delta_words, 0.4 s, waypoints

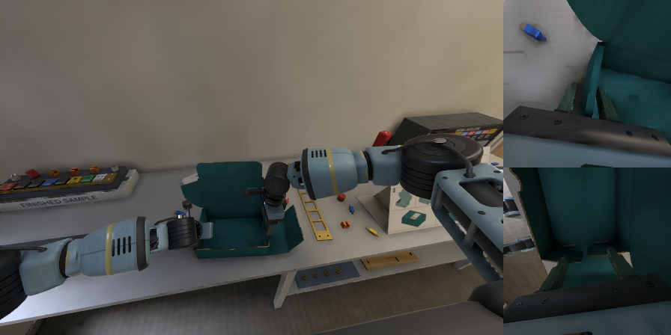R 55 526 338, -9 100 -1, -16 0 99, 73. L -183 584 340, -1 84 54, 100 -2 4, 36. Base. Camera 1389, 0 63 77, 100 0 0

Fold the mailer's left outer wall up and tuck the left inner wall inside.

R right 3 up 4 near 2 tipnear 1 tipright 1 close 40 L left 4 down 13 away 2 tipaway 1 tipleft 5 B500500500
